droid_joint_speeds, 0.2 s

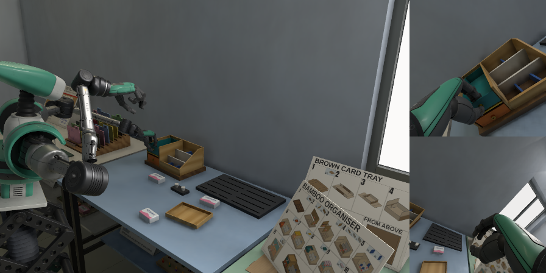R joints 79 73 -9 135 74 -98 46, 400 -268 1255, 50 0 -87, 87 1 50, 18, tips 15 30 124, 24 63 125, 7 63 125, -10 41 66, -21 39 59. L joints 94 50 -100 93 31 -55 82, 670 246 872, 28 5 -96, -93 -22 -29, 3, tips 15 -36 124, 23 -53 126, 6 -54 125, -10 -43 56, -22 -42 51. Torso joints 217. Base. Camera -57 -1499 1605, 49 81 -33, 86 -51 1

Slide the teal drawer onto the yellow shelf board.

[0.00, 0.00, 0.00, 0.00, 0.00, 0.00, 0.00, 0.81, 0.000, 0.000, 0.000, 0.000, 0.000, 0.000, 0.000, 0.000, 0.000, 0.000, 0.000, 0.000, 0.000, 0.000, 0.000, 0.00, 0.00, 0.00, 0.00, 0.00, 0.00, 0.00, 1.00, -0.012, 0.063, 0.020, 0.010, -0.044, 0.021, 0.004, -0.026, 0.016, 0.000, 0.000, 0.000, 0.000, 0.000, 0.000, 0.000, 0.000, 0.000, 0.00]
